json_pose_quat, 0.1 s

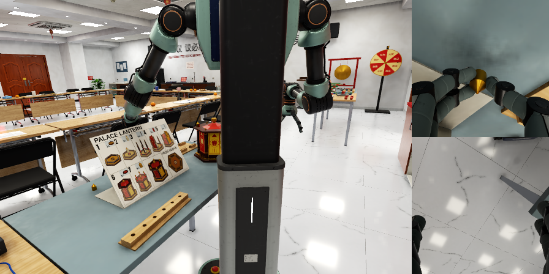R 452 -319 909, 0 0 -100, 0 100 0, 126, tips 0 -75 146, 12 74 147, -12 74 147. L 389 476 790, -4 -31 -95, 100 -2 -4, 10, tips 0 14 145, 12 -13 146, -12 -13 146. Base. Camera -811 134 1249, 96 1 -28, 0 -100 -3
{"right": {"position": [0.452, -0.319, 0.909], "rotation": [0.001, 0.000, -1.000, 0.000], "gripper": 0.126, "thumb": [0.000, -0.075, 0.146], "index": [0.012, 0.074, 0.147], "middle": [-0.012, 0.074, 0.147]}, "left": {"position": [0.389, 0.476, 0.790], "rotation": [0.098, 0.704, 0.692, -0.125], "gripper": 0.010, "thumb": [0.000, 0.014, 0.145], "index": [0.012, -0.013, 0.146], "middle": [-0.012, -0.013, 0.146]}, "base": [0.000, 0.000, 0.000]}

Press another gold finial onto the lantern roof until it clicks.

{"right": {"position": [0.453, -0.319, 0.908]}, "left": {"position": [0.421, 0.455, 0.818], "rotation": [0.095, 0.726, 0.667, -0.136], "gripper": 0.000, "thumb": [0.000, -0.010, 0.132], "index": [0.012, 0.006, 0.138], "middle": [-0.012, 0.005, 0.138]}}
